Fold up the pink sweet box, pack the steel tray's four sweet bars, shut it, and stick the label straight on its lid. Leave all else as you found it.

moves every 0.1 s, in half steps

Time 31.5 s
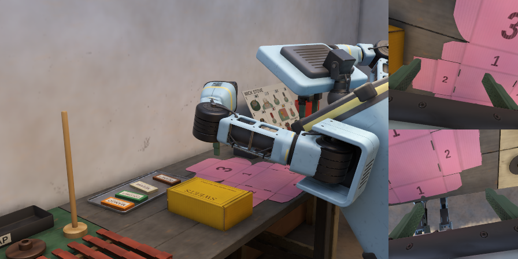C514 R608592644500600500561500579110e683532661 L526611611500600500560500580110e510567537

hold
R500496500 L500496500
R500486500e501490503 L500484500e499510504
R501472498e501478503 L500470500e500510507
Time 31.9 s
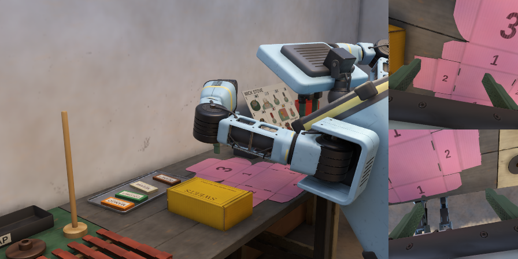C514 R608589644500600500561500579110e684531661 L526608611500600500560500580110e510568537

R500462500e503468499 L500460500e503498507
R500452500502500501500e502464497 L500452500502500501500e506490506
R500450500e502462497 L500450500e507482507
R501456498e502460497 L500456500e508478506
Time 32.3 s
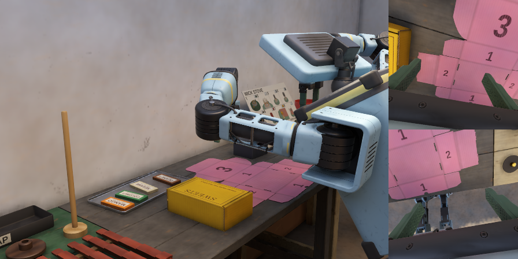C514 R609579643500600501561499579110e684524660 L526598611499600501560500580110e511566538

R500458500e502458497 L500458500e508476506
R500456500e502458497 L500456500e509472504
R500460500e502458497 L500460500e508470503
R500462500e503458495 L500462500e508470503
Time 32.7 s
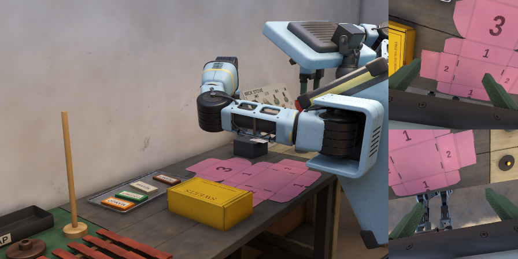C514 R609570643500600501561499579110e684515659 L526588611499600501560500580110e512560539

R500460500e503458495 L500460500e509472504
R500458500e503456495 L500458500499500502500e511470502
R500460500e503454495 L500460500e511470502
R501462498e503454495 L500460500e512470501
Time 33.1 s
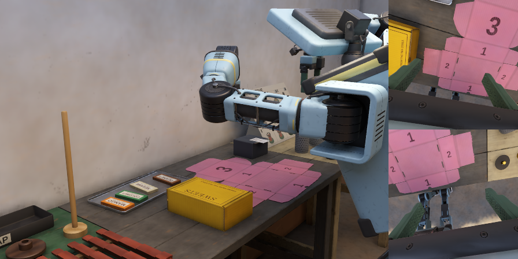C514 R609561643500600501561499579110e685505658 L526579611499600500560500580110e515553540

R500460500e504454493 L500462500e513470499
R500464500e502454494 L502464501e514474500
R500470500e501454496 L500472500e517480499
R497478501e498456496 L500482500e518484498
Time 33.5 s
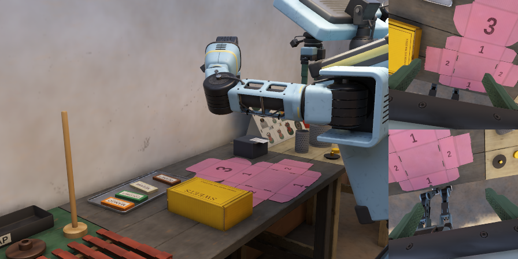C514 R609553643500600501561499579110e685495657 L527572611499600500560500580110e518547540

R496492502498500499500e496474499 L500496500498500499500e513500502
L499506502e507512504
R499504502
R500496500
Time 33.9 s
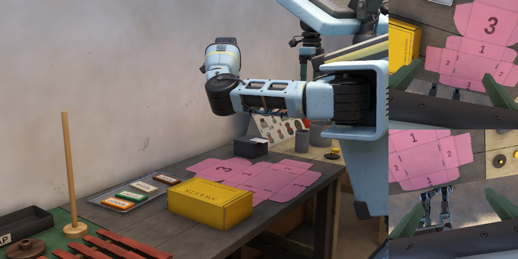C514 R608553644501600500561500579110e684492657 L526573612499600500560501580110e520548541

L501494498
hold
B499498500
B496492501
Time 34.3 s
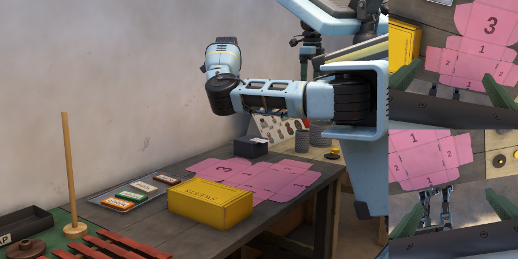C514 R609553644501600500561499579110e684492657 L527573611499600500560501580110e520548541

B491485501
L506496502500500500500 B487478502
B484472502
B482468503
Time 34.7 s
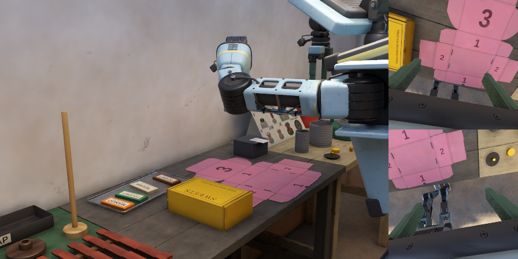C514 R619553648500600500561499580110e693492661 L537572615500600500560500580110e529548544

B481468503
B482469503
B484472502
B487476502
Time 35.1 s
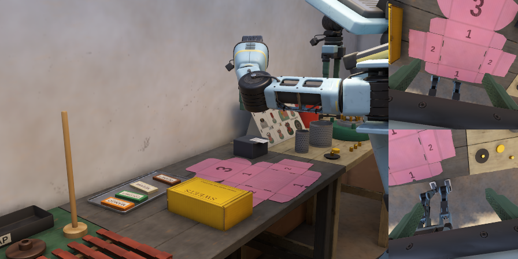C514 R633553654500600500560500580110e707492667 L551572621499600500559501581110e544548549

B490482501
B494490501
hold
hold
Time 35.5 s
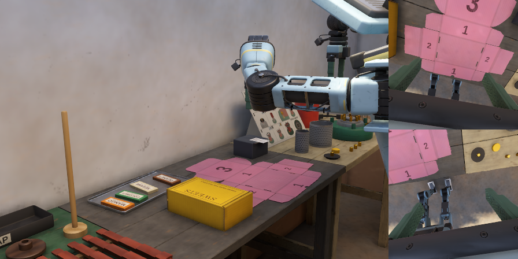C514 R636553656500600500560500580110e712492670 L555572622499600500559501581110e549548551

hold
hold
L503498502
hold
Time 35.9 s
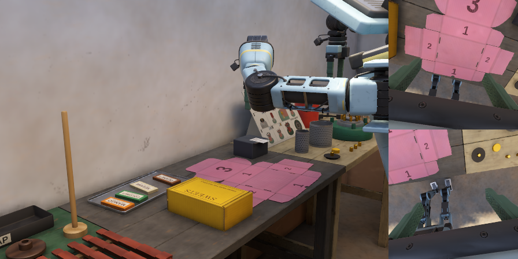C514 R636553656500600500560500580110e711492670 L555572622500600500559500581110e549548551

hold
hold
hold
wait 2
R500500500499502502500
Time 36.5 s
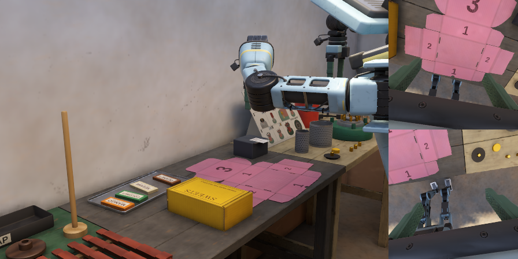C514 R636553656500600500560500580110e711492670 L555572622500600500559500581110e549548551

R499500497496506502500
R499500497493510503500
R499500497491516503500
R501500496487520506500e514506500
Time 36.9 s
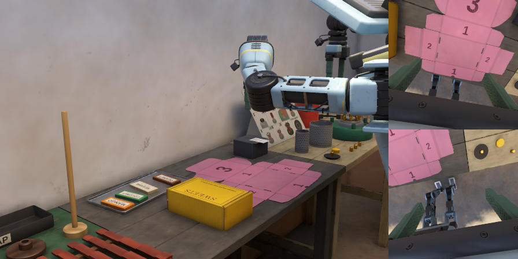C514 R636553655498600496566505575110e713493671 L555572622500600500559500581110e549548551

R499500494484524506500
R497500493481530507500
R496498492477534509500e524516504
R494496494474538509500e529518503
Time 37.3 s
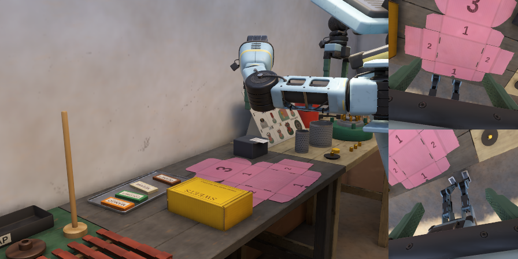C514 R635553654490598483580518558110e718496671 L554572622500600500559500581110e549548551

R493494493470542509500e531522504
R491492492464546507500e533526505
R487486494459550507500e533528505
R483484496457554507500e534534506
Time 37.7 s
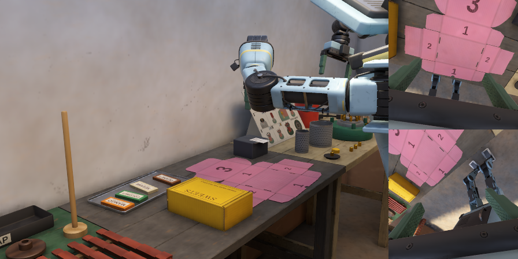C514 R633551652475590464592534520110e724501672 L554572622500600500559500581110e549548551

R482480498451556505500e536538507
R480476501445556504500e535542509
R477472506440558503500e533544508
R475470512433558499500e532550510
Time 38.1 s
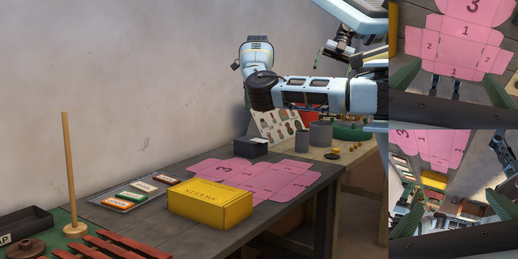C514 R629546652453570446588533466110e732510674 L555572622500600500559500581110e549548551

R473468518427558497500e530554508
R473466525421556495500e526558508
R473466533415552494500
R473466540410550490500
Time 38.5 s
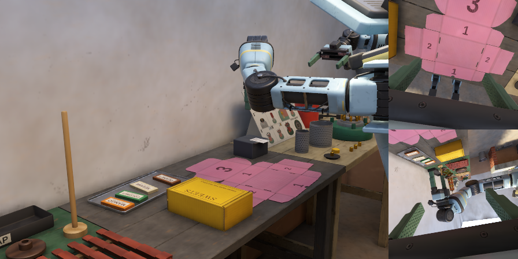C514 R623539658430537439564495423110e737522676 L554572622500600500559500581110e549548551

R472472549402546488500
R470478555396540486500e507568512
R470488559392534485500e498574513
R469498564389530483500e496574514
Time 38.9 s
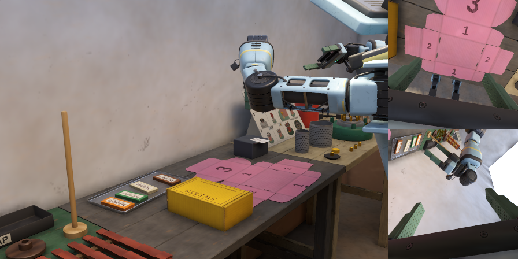C514 R617535669414501449536432437110e739537678 L555572622500600500559500581110e549548551

R467510564385522481500e491576511
R462524561381516480500e481574511 Le496508502
R453540555377512478500e472570513
R449540543379506479500e466562511
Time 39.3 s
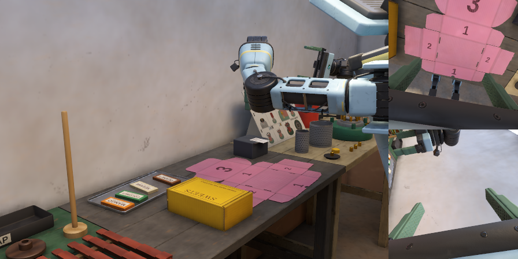C514 R609539683406479472518402513110e735553681 L554572622499600500559500581110e549548551

R444570533377500475500
R437580518378494474500
R433586499379492472500
R431590480380488470500
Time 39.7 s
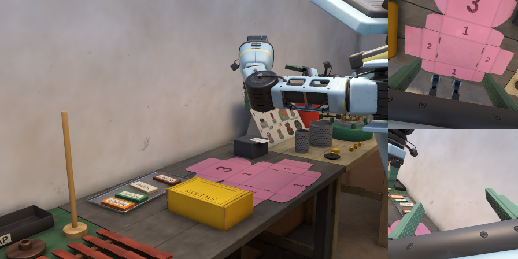C514 R595556687402481489500451587110e725567683 L554572622500600500559501581110e549548551

R431592463384486468500
R430592446388484466500
R432592428390484463500
R438590420402486459500
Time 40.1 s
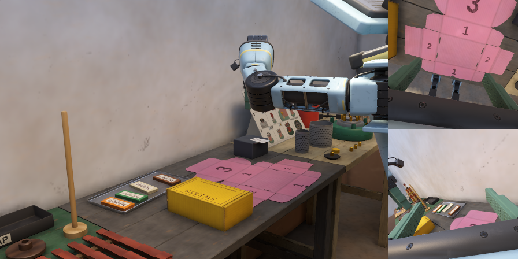C514 R580576675401497488488536593110e711577684 L555572622499600500559501581110e549548551

R451578441437492453500
R463564468473496451500e448484513
R476554482490498450500e453472517
R485552483495498451500e454474515
